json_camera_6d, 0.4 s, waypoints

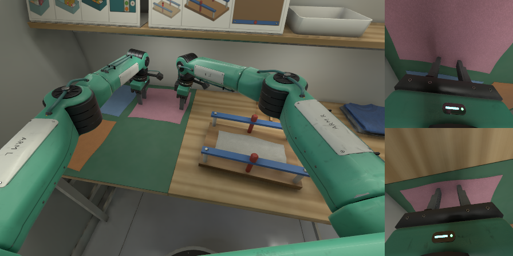R -47 -117 802, -14 66 74, -19 72 -67, 40. L -254 -146 831, -14 67 73, -19 71 -68, 40. Base. Head -6 46. Camera 512, 0 -69 -72
{"right": {"position": [-0.047, -0.117, 0.802], "rotation": [0.972, 0.234, -0.026, -0.190, 0.715, -0.673], "gripper": 0.040}, "left": {"position": [-0.254, -0.146, 0.831], "rotation": [0.973, 0.230, -0.026, -0.186, 0.710, -0.679], "gripper": 0.040}, "base": [0.000, 0.000, 0.000], "head": [-0.100, 0.800]}

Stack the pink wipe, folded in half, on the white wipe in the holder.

{"right": {"position": [-0.046, -0.114, 0.805], "rotation": [0.970, 0.240, -0.034, -0.199, 0.709, -0.676], "gripper": 0.033}, "left": {"position": [-0.254, -0.143, 0.833], "rotation": [0.971, 0.236, -0.029, -0.193, 0.711, -0.676], "gripper": 0.033}, "base": [0.000, 0.000, 0.000], "head": [-0.098, 0.799]}
